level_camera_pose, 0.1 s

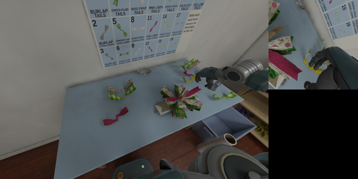R 420 397 403, 37 91 19, -44 -1 90, 36, tips 15 21 125, 24 72 126, 6 72 125, -10 40 66, -21 39 60. Base. Head -17 49. Camera 1408, 0 75 66, 100 0 0
R605599351537591519456499590036t500500500i500500500m500500500r500500500l500500500 B500500500 E500500

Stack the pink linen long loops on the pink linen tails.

B502475500
